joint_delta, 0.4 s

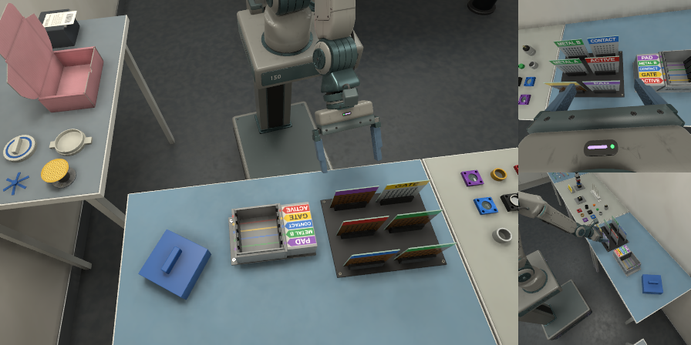R joints -5 17 -7 131 165 15 20, 584 -6 173, 72 2 -69, -4 -100 -7, 110. Torso joints 551. Camera 889 -252 777, -48 7 -88, 23 97 -5

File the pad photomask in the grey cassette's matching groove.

R272597293432505464601500
